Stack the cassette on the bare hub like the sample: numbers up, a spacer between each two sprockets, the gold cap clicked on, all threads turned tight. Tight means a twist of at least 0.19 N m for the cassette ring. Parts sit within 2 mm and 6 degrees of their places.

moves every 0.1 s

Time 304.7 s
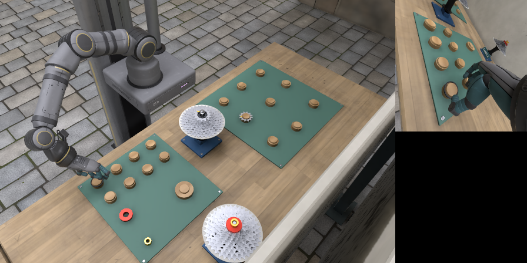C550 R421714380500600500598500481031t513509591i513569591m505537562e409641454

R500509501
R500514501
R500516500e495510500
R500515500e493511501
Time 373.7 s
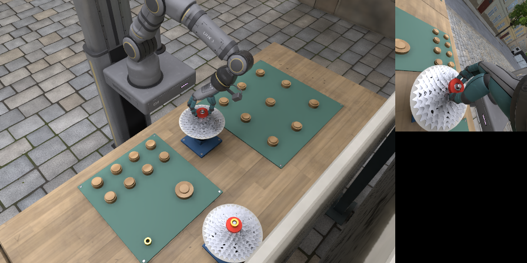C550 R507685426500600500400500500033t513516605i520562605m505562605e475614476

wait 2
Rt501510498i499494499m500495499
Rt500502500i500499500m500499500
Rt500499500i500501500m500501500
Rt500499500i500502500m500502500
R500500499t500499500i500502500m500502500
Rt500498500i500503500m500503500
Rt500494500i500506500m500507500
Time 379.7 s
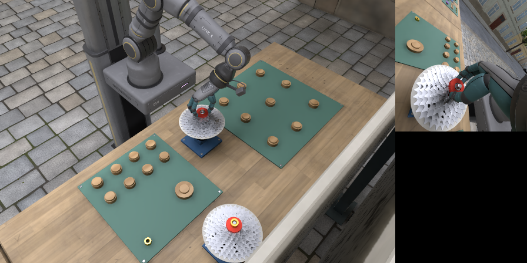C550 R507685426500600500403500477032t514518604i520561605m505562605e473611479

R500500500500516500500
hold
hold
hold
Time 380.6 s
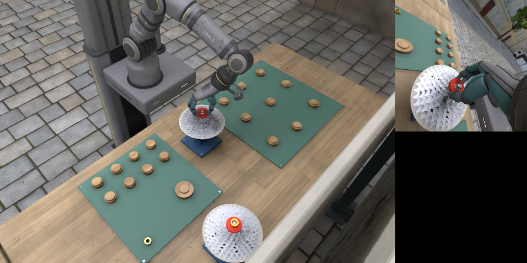C550 R507685426500600500400500497032t514518604i520561605m505562605e476614476

R500500500500508500500
Rt501532488
hold
hold
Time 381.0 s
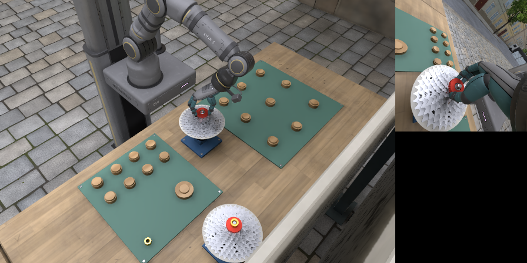C550 R507685426499600500400499504032t514517604i520561605m505562605e476614475

R500500501500504500500
R500500501500508500500
R500500501500511500500
R501500500500511500500
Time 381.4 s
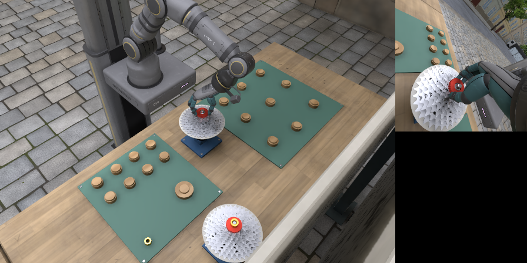C550 R507685426499600500401499511032t514517604i520561605m505562605e477615474

R501500500500508500500
hold
hold
hold
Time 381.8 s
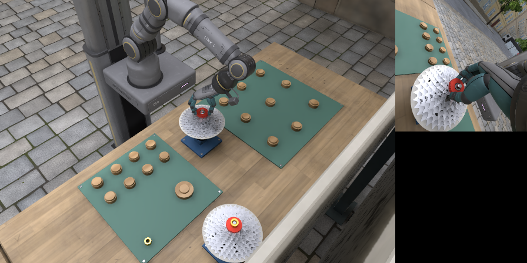C550 R507685426499600500402499518032t513518604i520561605m505562605e478616473

R500500501500504499500
R500500501500508499500
R500500501500511500500
R501500501500511500500
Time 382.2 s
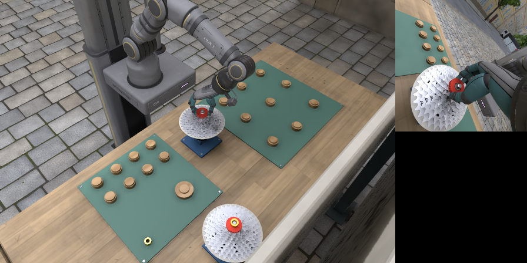C550 R507685426500600500403500525032t513517604i520561605m505562605e478616473

R501500501501508500500
hold
hold
hold
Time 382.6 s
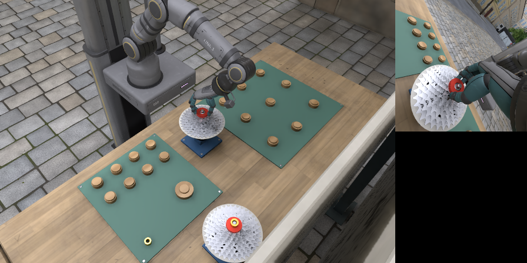C550 R507685426499600500405499532032t513517604i520561605m505562605e478617472

R501500501500504500500
R501500501500508500500
R501500500500511500500
R501500500500511500500
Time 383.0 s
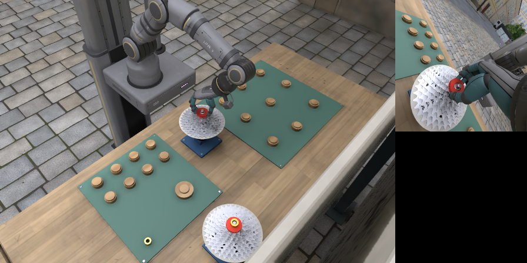C550 R507685426499600500408499538032t513517604i521561605m505562605e479618471

R501500501500508499500
hold
hold
hold
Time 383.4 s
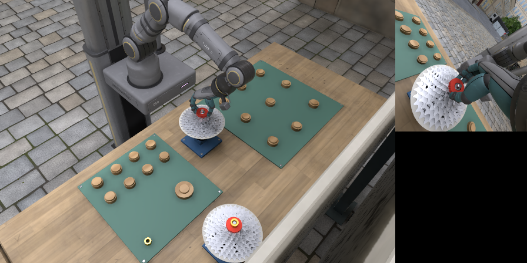C550 R507685426500600500410500545032t513517604i521561605m505562605e479618470

R501500501500504500500
R501500501500508500500
R501500501500511500500
R501500501500511500500e498503493
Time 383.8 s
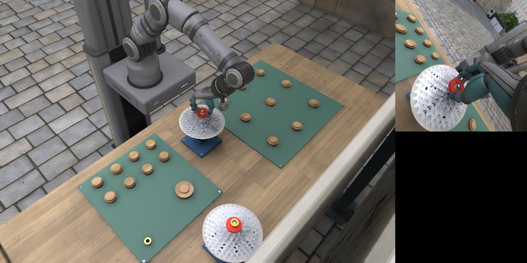C550 R507685426500600500413500549032t513517604i521561605m505562605e479619470

R501500501500508500500
hold
hold
hold
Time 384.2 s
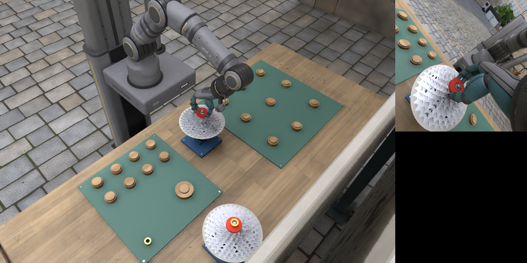C550 R507685426499600500418499557032t513517604i521561605m505562605e479619468

hold
Rt500517496i499491498m500491498
Rt500501500i500499500m500499500
Rt500499500i500501500m500501500
R501500500t500499500i500502500m500502500
Rt500499500i499502500m500502500
Rt499498500i499502500m500502500
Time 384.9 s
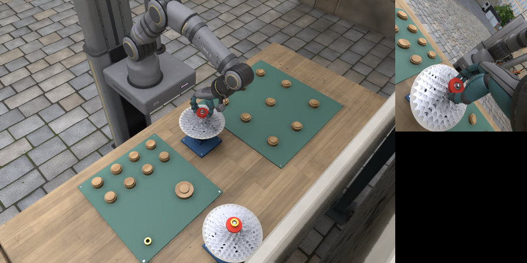C550 R507685426499600500418499557037t514515605i521564605m505565606e479619468

Rt499491500i499508500m500508500
Rt499492500i499509500m500510500
Rt499495500i500506500m500510500
Ri500501500m500503500
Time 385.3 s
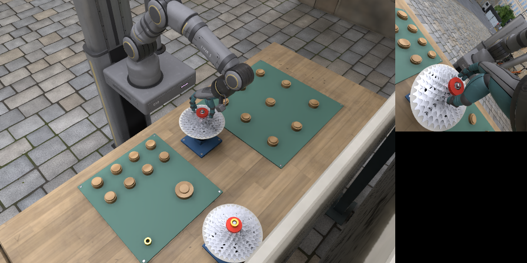C550 R507685426500600500417500557053t513508605i520573606m506575606e479619468

R500500500500489500500i500498500m500497500
R500500499500470500500
R501500500500451500500
R501499500500440500500
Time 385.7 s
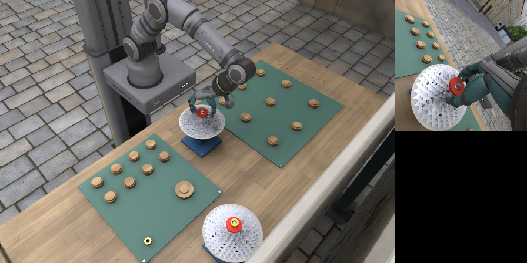C550 R507685426500600500403500526051t513508605i520571606m506571606e478617471

R500499500500436500500
R500499500500435500500
R499499500500435500500
R500499501500435500500
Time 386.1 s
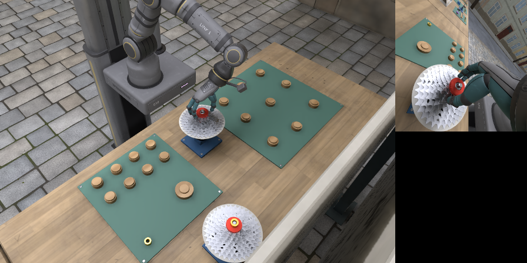C550 R507685426500600500411500454051t513508605i520571606m506571606e471610481

R499499501500435500500
R499499501500435500500
R499499500500435500500
R499499500500435500500
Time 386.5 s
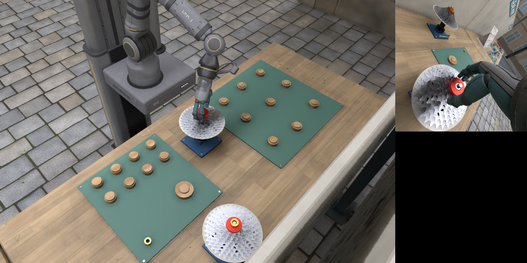C550 R507685426500600500465500406051t513508605i520571606m506571606e458605492

R499500500500436500500
R500500499500437500500
R500499498499446499500
R500498497499464499500
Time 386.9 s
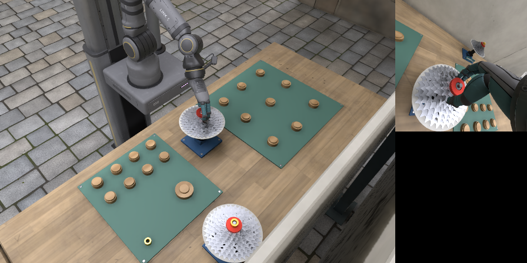C550 R507685426500600501531501405051t513508605i520571606m506571606e447604500

hold
hold
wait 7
Rm500499500
Rt500506500i500494500m500493500
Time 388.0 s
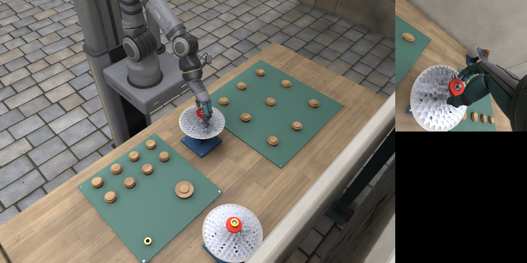C550 R507685426500600500540500408050t513508605i520571606m506571606e445604500

Rt500511500i500489500m500488500
Rt500511500i500489500m500487500
Rt500511500i500488500m500489500
R500501500500501500500t500504499i500497499m500496498
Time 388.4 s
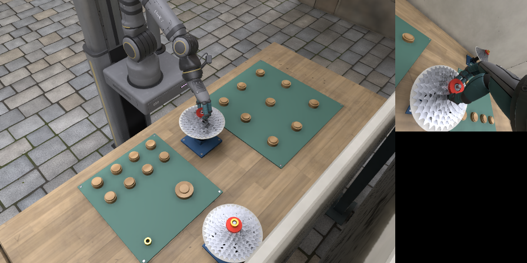C550 R507685426500600500540500408034t513515605i520562606m506562607e445604500

R500501500500506500500t501518496i499492498m499491496
R500501501500511500500t503530490i498486495m499485493
R500501500500516500500t504533488i498484495m499483493
R500500500500518500500t504534487i498482495m499481493
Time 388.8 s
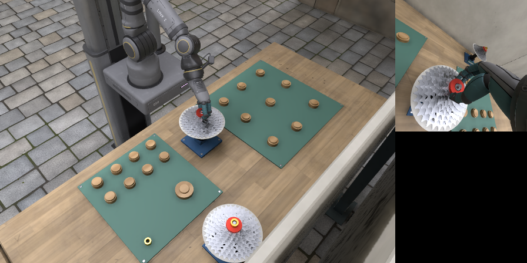C550 R507685426500600500531500405032t512517604i520561605m505562605e446604500

R499500499500519500500t504533488
R499500500500518500500m500480493
R499500500500513500500
hold
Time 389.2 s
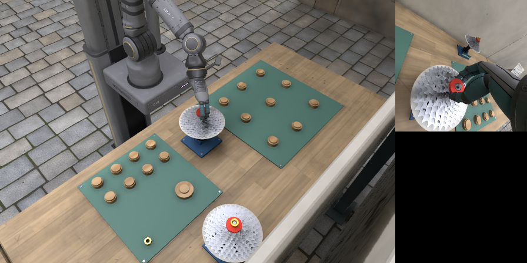C550 R507685426500600500513500401031t513517605i521561605m505562605e449604499

hold
hold
hold
R500500500500504500500
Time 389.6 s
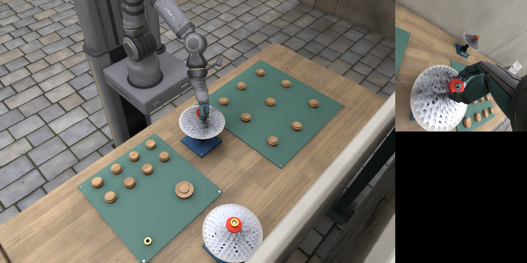C550 R507685426500600500509500400032t513517605i521561605m506563606e449604499

R500500500500507500500
R500500500500511500500
R500500500500511500500
R500500500500508500500
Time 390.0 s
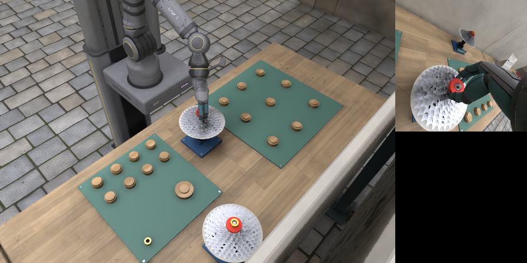C550 R507685426500600500498500400032t512517605i521561605m506563606e450604498

hold
hold
hold
hold
R500500500500504500500
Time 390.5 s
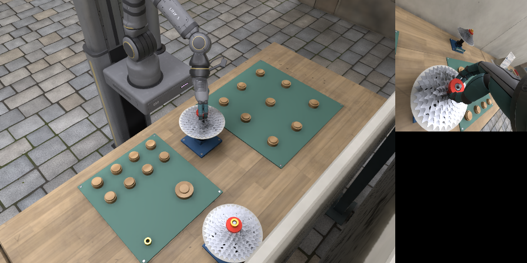C550 R507685426500600499496499400032t512517605i521561605m506563606e451604498

R500500500500508500500t505533488
R500500500500511500500
R500500500500512500500
hold
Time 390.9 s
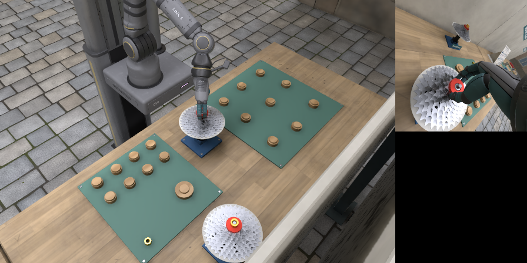C550 R507685426500600499485499401032t513517605i521561605m506562606e452604496

hold
hold
hold
R500500500500505500500
R500500500500508500500
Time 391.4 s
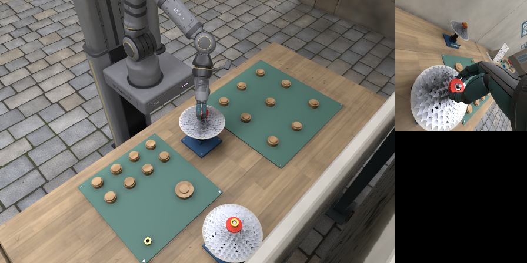C550 R507685426500600499481499402032t513517605i521561605m506562606e453604496

R500500500500511500500
R500500500500511500500
R500500500500509500500
hold
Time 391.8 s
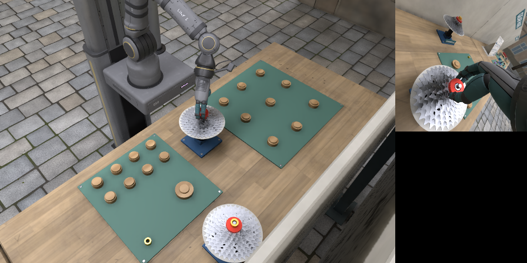C550 R507685426500600499471499404032t513517605i521561605m506562606e455604494

hold
hold
hold
R500500500501504500500
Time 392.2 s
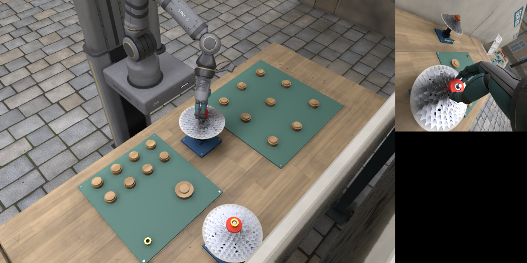C550 R507685426500600499468499405032t513517605i521561605m506562606e455604494

R500500500501507500500
R500500500500511500500t505533487i496481495
R500500500500511500500
R500500500500509500500
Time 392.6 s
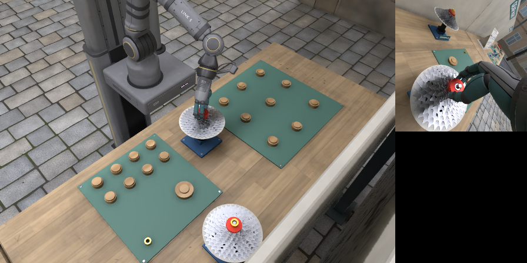C550 R507685426500600500458500409032t515517605i520561606m506562606e457605492

hold
hold
hold
R500500500500504500500
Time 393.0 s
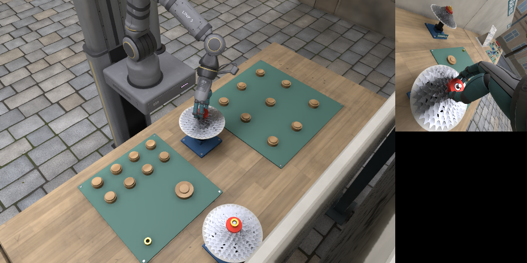C550 R507685426500600500455500411031t516517605i520561606m506562606e458605491

R500500500500507500500t502532487m499481493
R500501500500511500500
R501500500500511500500
R500500500500509500500t501532488
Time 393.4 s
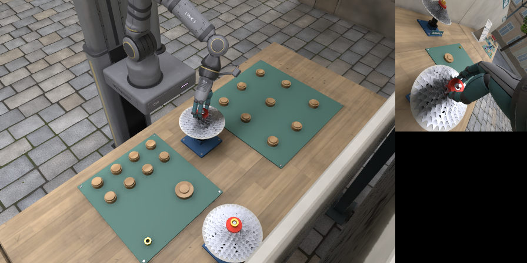C550 R507685426500600499447499415032t516517604i520561606m506562606e460605490

hold
hold
hold
R500500500501504500500
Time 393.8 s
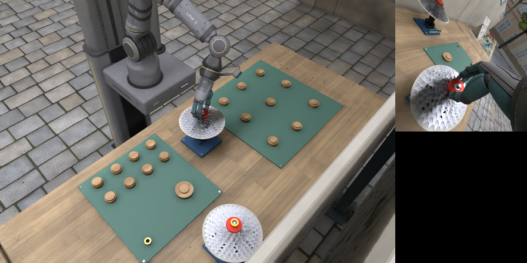C550 R507685426500600499443499418032t515517604i520561606m506562606e460605489

R500500500501508500500t500532488i498481494
R500500500500511500500
R500500500500511500500
R500500501500508500500
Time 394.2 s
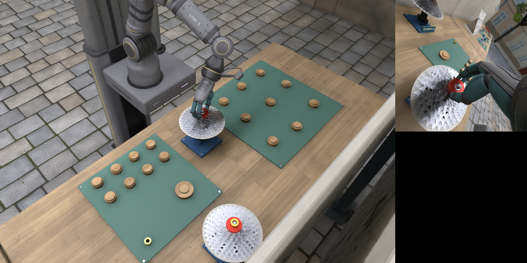C550 R507685426500600499435499424032t513517604i520561606m506562606e462606488

hold
hold
hold
R500500501500504500500
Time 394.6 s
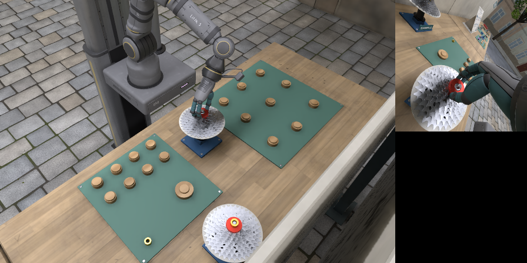C550 R507685426500600499433499426032t513517604i520561606m506562606e463606487

R500500501500508500500
R500500501500511500500
R500500501501512500500
hold
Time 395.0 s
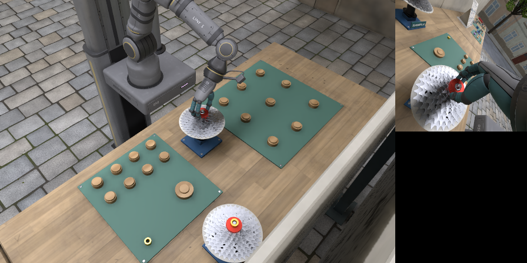C550 R507685426499600499426499433032t513517604i520561606m506562606e465607486

hold
R500500501500502500500
hold
hold
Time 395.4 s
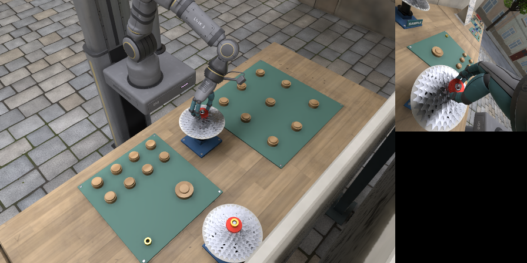C550 R507685426499600500423499436032t513517604i520561606m506562606e466607485

hold
R500500501500504499500
R500500501500508499500
R500500501500511500500
R500500501501511500500
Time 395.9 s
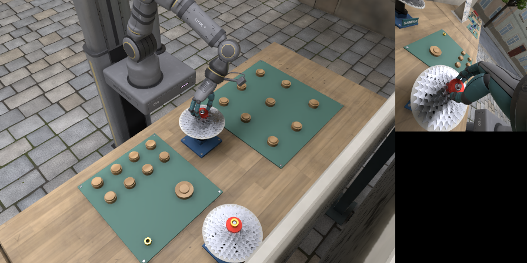C550 R507685426500600499419499442032t513517604i520561606m506562606e467608484

R500500501501508500500
hold
R500500501500502500500
hold
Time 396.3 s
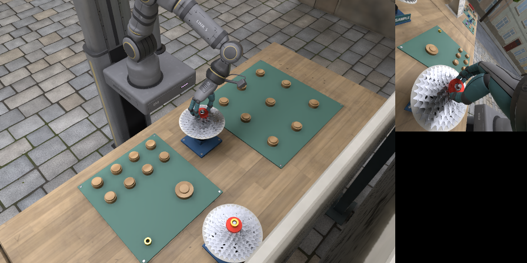C550 R507685426499600500415499447032t513517604i520561606m506562606e468609483

hold
hold
R500500501500504500500
R500500501500508500500
R500500501500511499500
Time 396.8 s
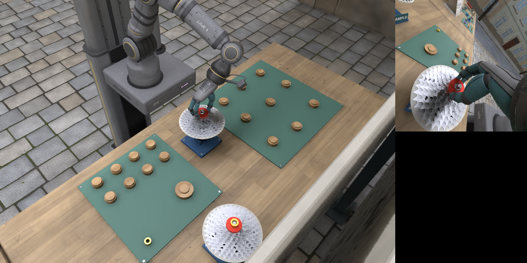C550 R507685426499600499413499450032t513517604i520561606m506562606e469609482

R500500501500511499500
R500500501501508500500
R500500501501505500500
hold
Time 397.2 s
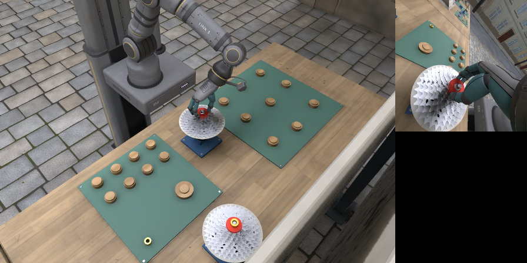C550 R507685426499600500409499459032t513517604i520561606m506562606e470610481

hold
hold
R500500501500504500500t504532488
R500500501500508500500
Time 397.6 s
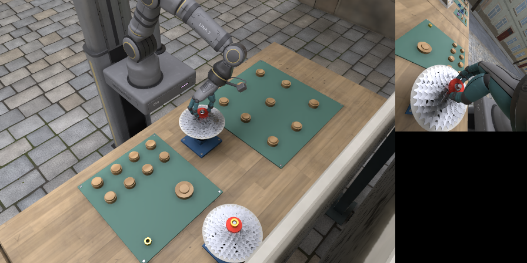C550 R507685426499600500408499462032t513517604i520561606m506562606e470610481

R500500501500511500500
R500500501500511499500
R500500501500508499500
hold
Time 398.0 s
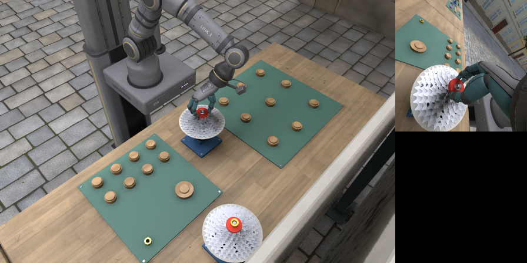C550 R507685426500600500404500472032t514517604i520561606m506562606e472611479

hold
hold
R501500501500504500500
R501500501500508500500
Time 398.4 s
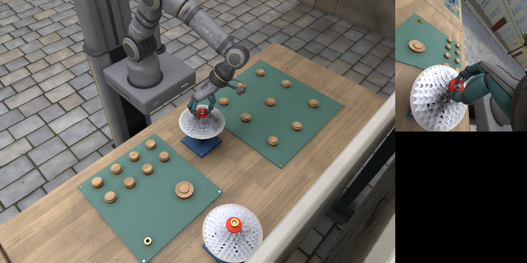C550 R507685426499600500403499475032t514517604i520561606m506562606e472611479

R501500501500511500500t501533488
R500500501500512500500
hold
hold
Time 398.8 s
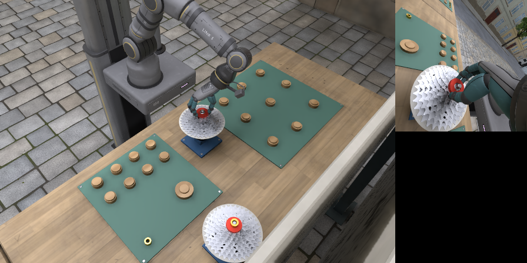C550 R507685426499600499401499486032t514517604i520561605m506562606e474612477

hold
R501500501501501499500
hold
hold
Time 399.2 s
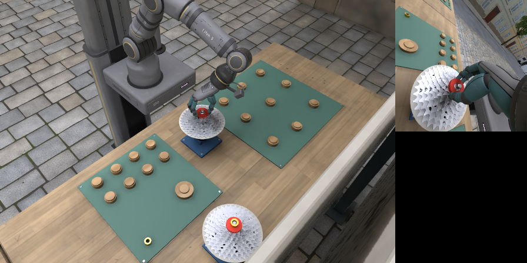C550 R507685426500600500401500487032t514517604i520561605m506562606e474613477

R501500501500500500500
R501500501500502500500
R501500501500506500500
R500500501500509500500
R500500501500511500500
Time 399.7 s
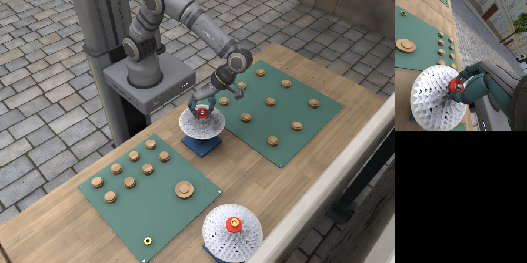C550 R507685426499600500400499492032t514517604i520561605m506562606e475613476

R501500501500510500500
hold
hold
hold
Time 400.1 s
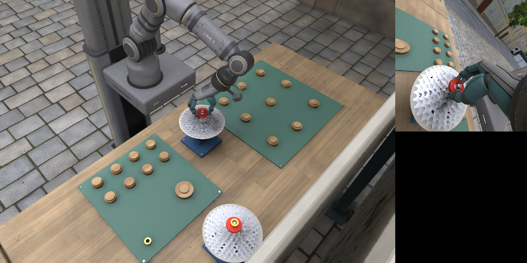C550 R507685426499600500400499500032t514517604i520561605m506562606e476614475

hold
R501500501500504499500
R501500501500508499500
R501500501500511499500
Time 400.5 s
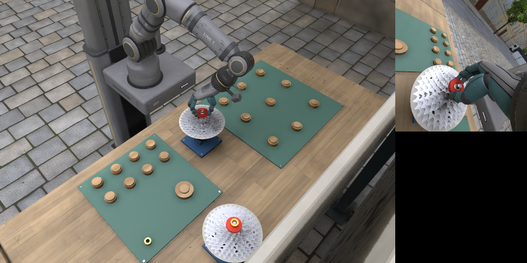C550 R507685426499600500400500506032t513517604i520561605m506562606e476614475

R501500501501512500500
hold
Rt501532488
hold
